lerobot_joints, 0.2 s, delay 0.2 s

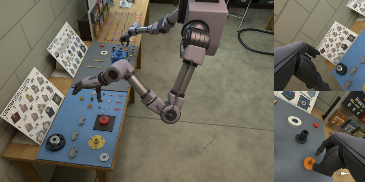R joints 23 29 41 25 -33 5, 517 -599 58, 0 0 -100, 90 -43 0, 10, tips 15 28 124, 22 64 125, 5 43 74, -11 40 66, -27 38 59. L joints 11 34 126 25 -82 1, 522 387 407, 26 20 -94, -95 24 -21, 96, tips 15 12 123, 26 -105 124, 5 -106 125, -16 -106 122, -40 -102 103. Torso joints 738. Base. Camera 189 1137 1213, 9 -71 -70, -99 -13 0
{"right_j1.pos": 23.1, "right_j2.pos": 28.7, "right_j3.pos": 41.2, "right_j4.pos": 24.9, "right_j5.pos": -32.7, "right_j6.pos": 4.8, "right_grip.pos": 11, "right_thumb_x.pos": 14.9, "right_thumb_y.pos": 28.5, "right_thumb_z.pos": 124.4, "right_index_x.pos": 22.0, "right_index_y.pos": 64.3, "right_index_z.pos": 125.4, "right_middle_x.pos": 5.0, "right_middle_y.pos": 43.3, "right_middle_z.pos": 73.8, "right_ring_x.pos": -11.3, "right_ring_y.pos": 40.3, "right_ring_z.pos": 65.6, "right_little_x.pos": -27.0, "right_little_y.pos": 37.6, "right_little_z.pos": 59.3, "left_j1.pos": 11.5, "left_j2.pos": 34.2, "left_j3.pos": 126.1, "left_j4.pos": 25.1, "left_j5.pos": -82.0, "left_j6.pos": 1.4, "left_grip.pos": 100, "left_thumb_x.pos": 15.0, "left_thumb_y.pos": 12.0, "left_thumb_z.pos": 123.1, "left_index_x.pos": 25.9, "left_index_y.pos": -105.4, "left_index_z.pos": 124.4, "left_middle_x.pos": 5.0, "left_middle_y.pos": -106.2, "left_middle_z.pos": 125.3, "left_ring_x.pos": -16.1, "left_ring_y.pos": -106.3, "left_ring_z.pos": 121.7, "left_little_x.pos": -39.7, "left_little_y.pos": -102.0, "left_little_z.pos": 103.2, "t1.pos": 737.5, "forward.pos": 0.0, "left.pos": 0.0, "turn_left.pos": 0.0}

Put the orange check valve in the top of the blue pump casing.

{"right_j1.pos": 27.8, "right_j2.pos": 27.5, "right_j3.pos": 31.3, "right_j4.pos": 27.0, "right_j5.pos": -27.6, "right_j6.pos": -0.6, "right_grip.pos": 11, "right_thumb_x.pos": 14.7, "right_thumb_y.pos": 28.4, "right_thumb_z.pos": 124.5, "right_index_x.pos": 21.8, "right_index_y.pos": 63.9, "right_index_z.pos": 125.4, "right_middle_x.pos": 5.0, "right_middle_y.pos": 43.6, "right_middle_z.pos": 73.6, "right_ring_x.pos": -11.5, "right_ring_y.pos": 40.3, "right_ring_z.pos": 65.2, "right_little_x.pos": -27.4, "right_little_y.pos": 38.1, "right_little_z.pos": 59.2, "left_j1.pos": 11.4, "left_j2.pos": 34.3, "left_j3.pos": 126.1, "left_j4.pos": 25.2, "left_j5.pos": -82.0, "left_j6.pos": 1.4, "left_grip.pos": 100, "left_thumb_x.pos": 15.0, "left_thumb_y.pos": 12.0, "left_thumb_z.pos": 123.1, "left_index_x.pos": 25.9, "left_index_y.pos": -105.4, "left_index_z.pos": 124.4, "left_middle_x.pos": 5.0, "left_middle_y.pos": -106.2, "left_middle_z.pos": 125.3, "left_ring_x.pos": -16.1, "left_ring_y.pos": -106.3, "left_ring_z.pos": 121.7, "left_little_x.pos": -39.7, "left_little_y.pos": -102.0, "left_little_z.pos": 103.2, "t1.pos": 737.5, "forward.pos": 0.1, "left.pos": 0.1, "turn_left.pos": 0.0}
